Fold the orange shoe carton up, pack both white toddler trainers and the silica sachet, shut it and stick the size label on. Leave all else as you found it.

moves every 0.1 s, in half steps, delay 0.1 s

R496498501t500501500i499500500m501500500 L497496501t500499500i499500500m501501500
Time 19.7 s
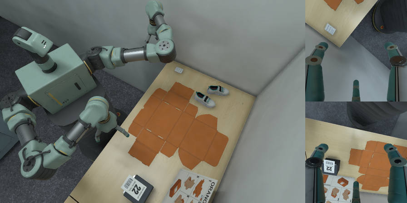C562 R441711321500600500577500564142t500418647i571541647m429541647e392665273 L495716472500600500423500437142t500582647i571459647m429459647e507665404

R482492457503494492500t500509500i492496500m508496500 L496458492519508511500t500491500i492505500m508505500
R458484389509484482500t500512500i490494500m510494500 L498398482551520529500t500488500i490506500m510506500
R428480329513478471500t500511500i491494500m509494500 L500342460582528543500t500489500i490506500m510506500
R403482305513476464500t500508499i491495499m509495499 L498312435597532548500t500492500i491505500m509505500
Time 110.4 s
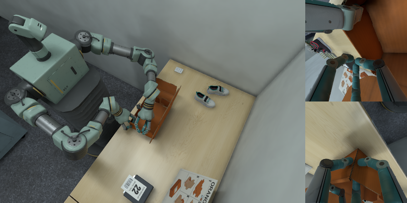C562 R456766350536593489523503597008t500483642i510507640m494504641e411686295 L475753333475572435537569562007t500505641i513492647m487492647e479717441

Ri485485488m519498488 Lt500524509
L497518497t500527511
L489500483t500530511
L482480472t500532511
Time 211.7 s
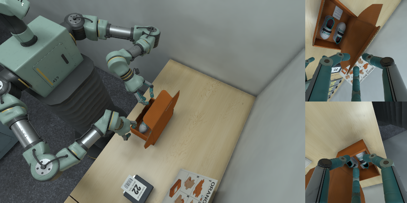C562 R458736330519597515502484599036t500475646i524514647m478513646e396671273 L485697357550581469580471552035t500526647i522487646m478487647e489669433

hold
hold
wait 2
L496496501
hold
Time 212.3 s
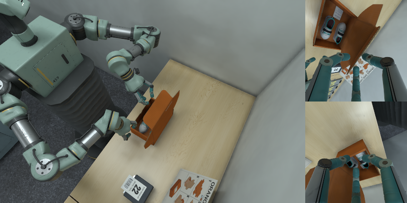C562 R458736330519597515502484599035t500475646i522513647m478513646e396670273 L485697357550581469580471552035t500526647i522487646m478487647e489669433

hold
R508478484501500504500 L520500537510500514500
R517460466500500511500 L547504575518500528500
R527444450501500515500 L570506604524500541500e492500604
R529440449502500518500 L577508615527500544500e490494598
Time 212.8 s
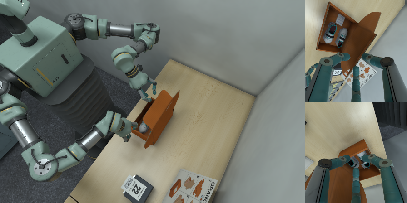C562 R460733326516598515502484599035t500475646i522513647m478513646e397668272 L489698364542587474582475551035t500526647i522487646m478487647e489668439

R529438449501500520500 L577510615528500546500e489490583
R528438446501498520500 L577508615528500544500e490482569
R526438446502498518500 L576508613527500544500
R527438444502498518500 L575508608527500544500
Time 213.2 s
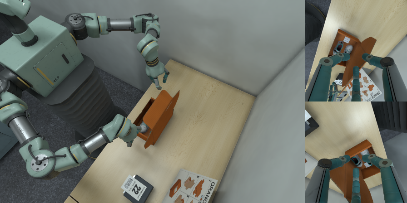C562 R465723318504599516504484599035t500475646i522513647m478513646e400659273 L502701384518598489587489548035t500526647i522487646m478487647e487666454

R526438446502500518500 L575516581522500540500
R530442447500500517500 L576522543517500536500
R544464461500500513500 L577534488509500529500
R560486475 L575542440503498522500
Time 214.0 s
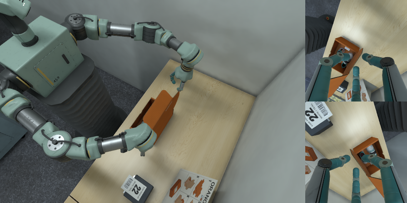C562 R483714306492598517505483598035t500475646i522513647m478513646e416653290 L529713382481598500586517548035t500526647i522487646m478487647e489666432

hold
hold
hold
hold
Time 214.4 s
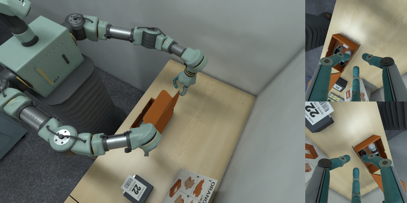C562 R484714306492598517505483598035t500475646i522513647m478513646e417653292 L530714380481598499586517548035t500526647i522487646m478487647e489667428

hold
hold
R494498500 L496496499
L494496498
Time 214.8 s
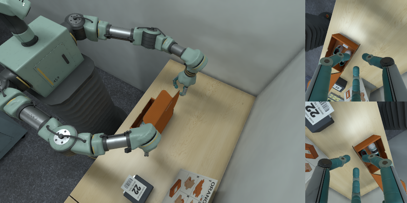C562 R484714306492598517505483598035t500475646i522513647m478513646e417653293 L530714380481598499586517548035t500526647i522487646m478487647e489667428

R492498499
hold
hold
hold
R494524506496498499500t500503500i496498500m503498500 L489522500501502496500t500496500i497502500m504502500e495526492
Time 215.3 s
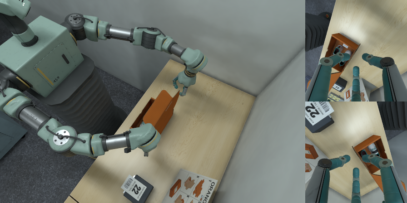C562 R484714306492598517505483598035t500475646i522513647m478513646e417653292 L530714380481598499586516548035t500526647i522487646m478487647e489667428

R489550513492498499500t500502500i496498499m504498499 L482548502503502491500t500497499i497502499m504502498e490548503
R487570519487498500500t500508498i490494496m510494496 L476570502505502487500t500491497i490506496m511506495
R487570519485498499500t500504500i496497500m504498500 L476570502505500487500t500495500i496502500m504502500
R489550513 L482550502503500491500t500497501
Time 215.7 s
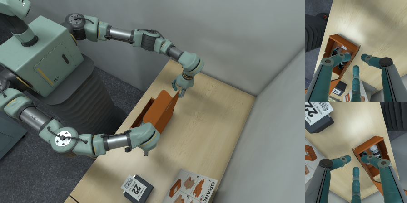C562 R483723308492599512504488599022t500479645i516509645m484509645e417658292 L528722380486599502587511547022t500520645i517490645m484491644e487675430

R491526507t500502501i500500502m500500502 Lt500499502i500500503m499500503
Rt500503501i497499501m502499501 Lt500497501i498501501m502502501
Rt500504500i496498500m503498500 Lt500495500i496502500m504502500
Rt500504500i496498500m504498500 Lt500495500i495503500m505503500
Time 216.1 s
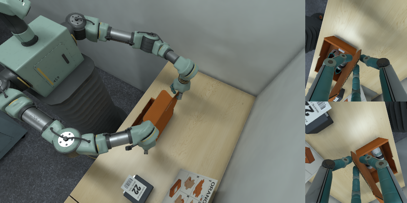C562 R483728309493599509504491600020t500482646i515509647m484509646e417660292 L527727380489599503588508548020t500518647i516491647m484491647e486678431

Rt500505500i495497500m504498500 Lt500494500i496503500m505502500
Rm504498500 Lt500495500i496503500m505503500
Rt500505500i496497500m504498500 Lt500494500i495503500m505503500
Rt500505500i495497500m504497500 Lt500494500m505503500
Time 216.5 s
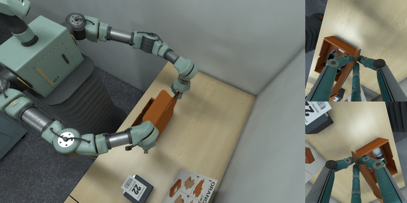C562 R482728309493599509504491600009t500487647i510506647m488507647e417660292 L527728380489599503588508548008t500511647i511494647m489494647e486678431

Rt500505500i499500500m505497500 L494496500t500499499i499500499m505503499
Rt500506500m505497500 Lt500495498i494503497m505503497
Rt500506499m506497499 Lt500489494i485508491m513507492
Rt500507496i488493494m508496495 Lt500483490i478512485m519510486
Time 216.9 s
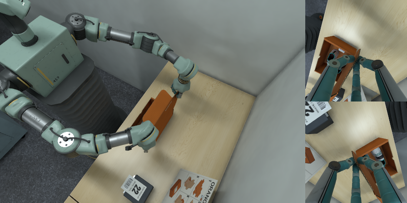C562 R482728309493599509503491600004t500491648i510506648m492504647e417660292 L527728380489599503588508548004t500509647i511494647m492497647e486678432

Rt500511493i480488488m515492489 Lt500483489i477513484m520510485
R496498501t500517489i474485482m521488483 Lt500483490m521511484
R493498502501506498500i476486483 L493496502500494500500
R481498510501534498500 L479496510497468501500
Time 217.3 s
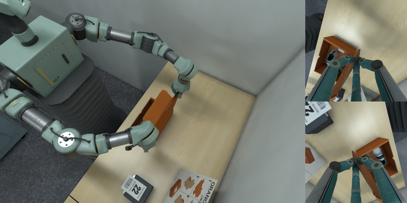C562 R483728309492599509503491600000t500493646i509505647m494502646e417660292 L527728380489599503588508548000t500506646i509495646m494497646e486678432

R465500521504564495500 L462500516493436502500
R451504535509590488500i476486483 L442504524486410503500m520511485
R444508548513602481500 L430506523480398503500
R450510554518606481500 L427508514475394506500
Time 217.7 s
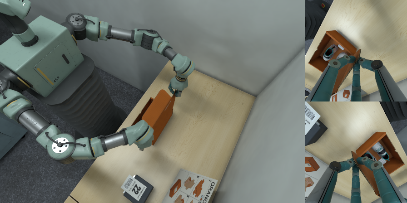C562 R479728311499599511532490594000t500493646i509504647m494502646e412659285 L523728382489599496570510570000t500507646i509495646m494498646e486679441

R462510557524606481500 L431510503472394511500
R476508555528604481500 L439508493469396514500e469530580
R487508553531602479500 L446506485468398518500e466534569
R497506550534600476500 L453504477463400519500
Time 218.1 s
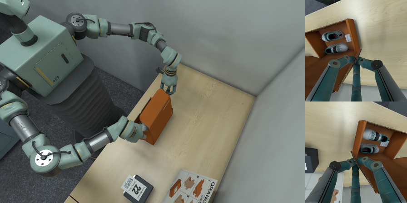C562 R473730322522596517581473551000t500493646i509505647m494502646e401659274 L510730383495596473510527596000t500507646i509495647m494498646e480684462

R504504546537596473500 L461502473458404521500
R505506544532590469500e478576496 L463504472457410514500
R506508543524584464500i475485482e479618511 L465506472457416506500
R495516537509562458500e470650523 L463516484459440489500
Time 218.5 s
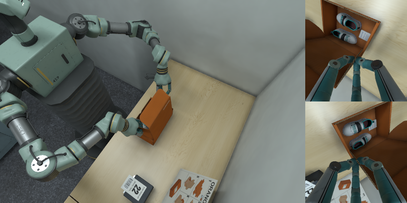C562 R474731330545588515589455497000t500493646i510506648m494502646e397669273 L504731378507588452457546578000t500506646i510494648m494498646e473690472

R482526527494536453500e461644524 L461524501463468474500
R469538521480512450500 L460536517466490460500
R462546518472500449500 L459544524468502452500
R460552515468496448500 L461552524470508449500
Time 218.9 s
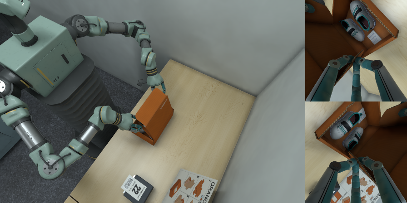C562 R472735334565576503575437481000t500494646i510506649m494502646e393686276 L500734378527576441449564558001t500506646i510493648m494498646e464696480

R462556512465494449500 L466556524473510445500
R468546505468490461500e451568518 L475546523480512455500
R477530498474486478500 L484530520493516468500
R487512495483486489500 L493512512501514481500
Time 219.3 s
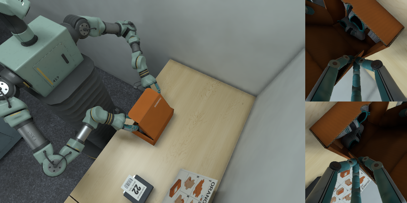C562 R466744337584554493554416499000t500494646i510506649m495502645e382704280 L495743382544554428475584548001t500506646i510493648m494498646e446706491

L498504506
hold
R496498499
hold
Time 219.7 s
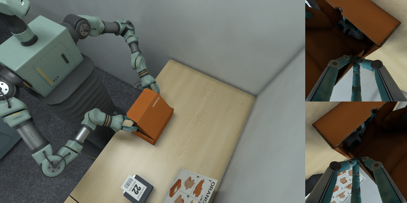C562 R466745336585552494552415507000t500494646i510506649m495502645e381703279 L495744383543552427483585550001t500506646i510493648m494498646e446704492

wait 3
R498496499
hold
hold
Lt500485491i477514483m519510486
Lt500494495i486509490m510504493
Lt500508499i501501496m495496499
Lt500514500i509496498m487491501
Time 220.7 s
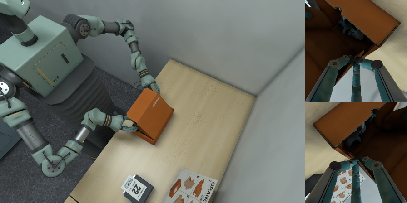C562 R466745336585552494552415507000t500493646i510506649m495502645e381703279 L495744383543552427483585550001t500507645i511493648m494498645e446704492

Lt500515502i510495499m487491502
Lt500513502i510495500m488492502
Lt500509501i504498501m495497501
hold
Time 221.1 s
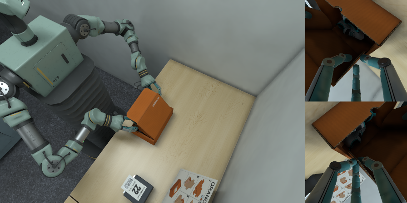C562 R466744336585552494552415507000t500494646i510506649m495502645e381703279 L494744383543552426483585550029t500522647i520489646m481489646e446704492

L491494507501502498500
L466484534504506499500
L456476569508508501500
L483472600509506503500t500499500
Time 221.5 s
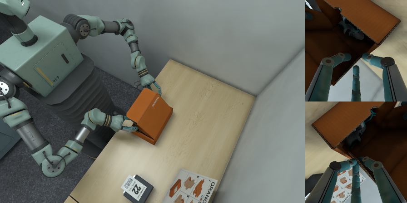C562 R466745336585552494552415507000t500494646i510506649m495503645e381703279 L493744385542552426483585551032t500527647i520489647m480489647e446703494

L524470604513500505500t500505500i506496500m494496500
L562458576526490505500t500513500i514492500m486492500
L579442540538478506500t500520500i520488500m480488500
L583430513550476503500t500518500i518490500m482490500
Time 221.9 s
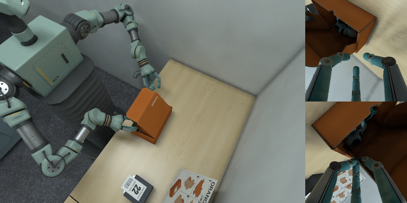C562 R466744336585552494552415507000t500494646i510506649m495503645e381703279 L496739402541561433481578559049t500534647i528484647m473484647e451681504

Rm519489486 L578424503558484500500
L556428499555510495500
L525442494546544489500t500501500
L498456493538572488500
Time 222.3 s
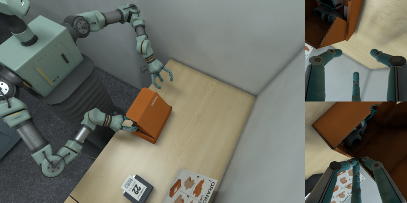C562 R465745336585552494552415507000t500494646i510506649m495503645e381703279 L509728403545578456478557579080t500549647i542476647m458476647e461680495

L484464492531588490500
L480466491529594489500
L479466488528596489500e523494477
L480468484528596489500
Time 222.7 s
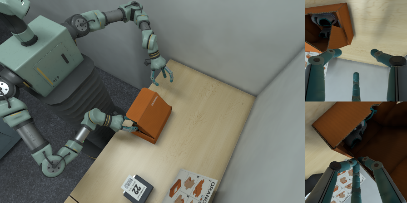C562 R466744336585552494552415507000t500494646i510506649m495503645e381703279 L507723402530584454517543589081t500549647i542476647m458476647e464675494

L478468484528596489500
L480466484529596489500
L478466485529596489500
L478466485529596489500
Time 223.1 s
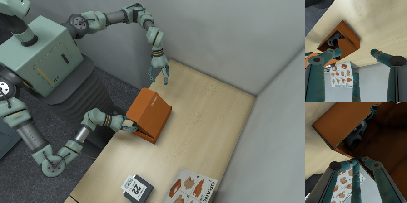C562 R465745336585552494552415507000t500494646i510506649m495503645e381703279 L504718400511590457565526571081t500549647i542476647m458476647e469675489

L478468485529596489500
L478468484529596489500
L478468484529596489500
L476468483529596489500
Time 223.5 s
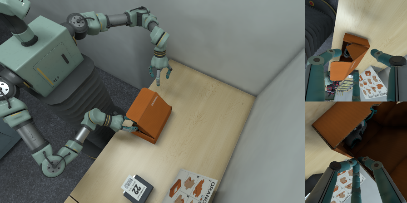C562 R465745336585552494552415507000t500494646i510506649m495503645e381703279 L500713397495596474597511522081t500549647i542476647m458476647e478673475

L476468483529594489500
L475468480529592489500
L473472475527586491500
L462480452522568493500
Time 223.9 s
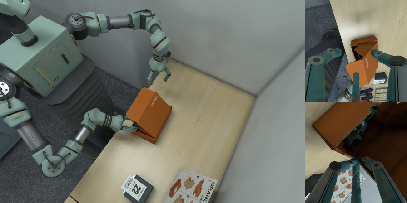C562 R465745336585552494552415507000t500494646i510506649m495503645e381703279 L496708395492599494595506469081t500549647i542476647m458476647e485667462

L449496418512540496500e528478400
L439506388505518498500e524490381
L432514371e518502370
L430526372e508520373
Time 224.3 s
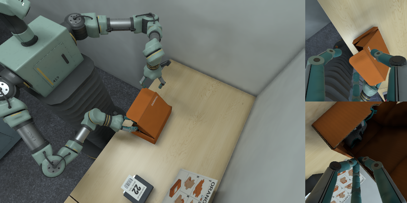C562 R465745336585552494552415507000t500494646i510506649m495503645e381703279 L489707384494600503585507448081t500549647i542476647m458476647e488665450

L431546379e497540375
L442548407e491544403
L465534445e490534439
Le494518475
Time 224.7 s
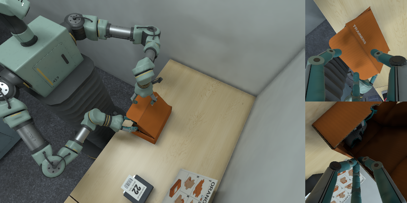C562 R465745336585552494552415507000t500494646i510506649m495503645e381703279 L478715363494600504585507447081t500549647i542476647m458476647e488670428

hold
hold
L497498501500500500500
hold
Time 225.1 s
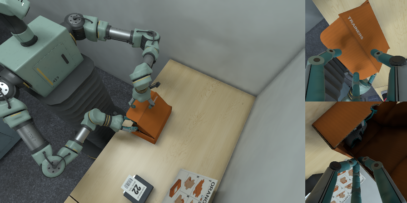C562 R465745336585552494552415507000t500494646i510506649m495503645e381703279 L477716361494600503585507448081t500549647i542476647m458476647e488671428

L491514497500494500500
L482534491500484500500
Rt500511492i478487484m514492489 L480538491500484500500
Rt500499497i492495492m501499496 L486524493
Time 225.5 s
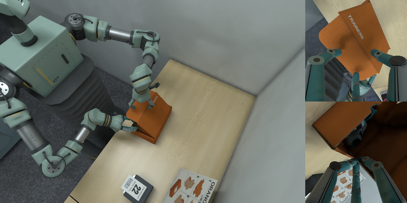C562 R465745336585552494552415507000t500494646i510506649m495503645e381703279 L476718361494600503587507450081t500549647i542476647m458476647e488673427

Rt500487500i506503497m488507501
Rt500485501i509506498m485509502
Rt500484503i510507500
Rt500488502i507505501
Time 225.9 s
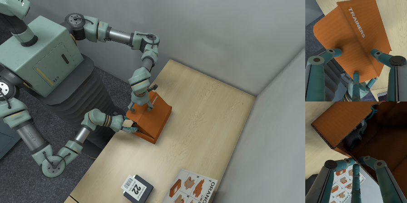C562 R466745336585552494552415507014t500484645i514508646m488507645e381703279 L475721360494600503589507454081t500549647i542476647m458476647e487675426

R499498502500500500500i503502500 Lm500499500
R497498501
R472490511499490504500i499499500
R437480526496478505500t500501500e483476470
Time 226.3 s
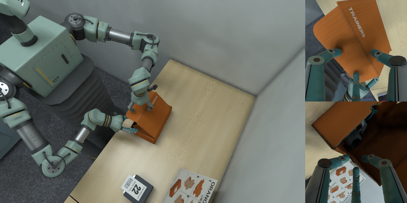C562 R465745336585552494552415507033t500473647i520512646m480511647e381703279 L474721360494600503589507454081t500549647i542476647m458476647e487675426

R414474496497476508500t500504499 L497502501
R410476448498484510500t500501499i503502500m497502500 L495508502
R438482418498498523500t500492500i510506500m490506500e461414431 L493514502
R474488427491512542500t500484500i516509500m484509500e525406460 L493516502
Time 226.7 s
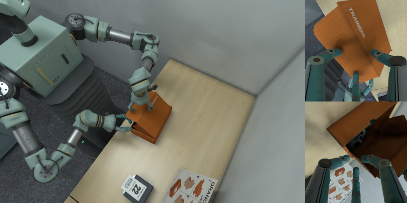C562 R454742336583555503554417514032t500475646i520511647m480512647e375698272 L474722360494600503589507454081t500549647i542476647m458475647e487675426

R506490449485522558500e591404497 L495516502
R524494468479528569500e628406528 L496516505499498497500m499500500
R534496478478526573500t500497500m497502500e637404546 L498514506i499499500
R535500487479496563500e598422536 L496512505496500492500
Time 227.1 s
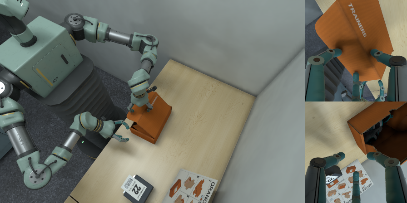C562 R451741324565576492576436512064t500460647i535520647m465520647e383683268 L474725360494600503589507454081t500549647i542476647m458475647e486678427

R534504493488462551500 L494512504495500490500m500501500
R530512498497432537500 L495512502494500487500
R532516501504418529500 L493512502494500487500i501500500
R532518501508412524500 L496510501494500487500m502502500
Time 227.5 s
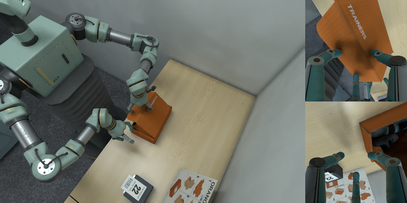C562 R457744322537592493588467534066t500459647i536520647m465521647e395671271 L473727360500600500589500455082t500549647i541475647m457475647e485681428

R535518502511410523500 L497512501494500487500i501501500
R537522505512408519500 L499512502493500489500
R540526506515408518500 L499512502493500489500
R537536509517424511500 L499512502493500489500
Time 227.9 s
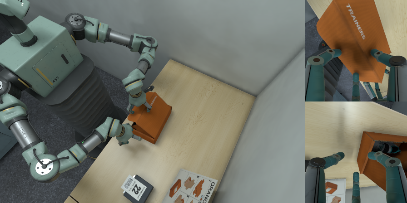C562 R462747323524596512569474568066t500459647i536520647m465521647e396671272 L473729360506600497589494454082t500549647i542475647m457475646e485683429

R530546511519452501500 L497514501494500487500m501502500
R518544509517478494500 L500520500495500485500e486534503
R507528505 L503530499494500483500
L508540496493498485500m502503500
